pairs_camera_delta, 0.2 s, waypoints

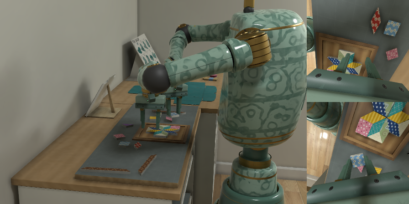R 87 44 1795, 0 96 27, -90 11 -42, 36. L -11 91 1621, -1 96 26, -98 -5 17, 46. Base. Camera 594, 1 -96 -27

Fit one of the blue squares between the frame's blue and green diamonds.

R: position x=-3 y=+16 z=-56 rotation rx=-0.3 ry=-16.4 rz=-4.2 grip=-5 | L: position x=-31 y=+7 z=-26 rotation rx=-0.1 ry=-0.1 rz=+0.2
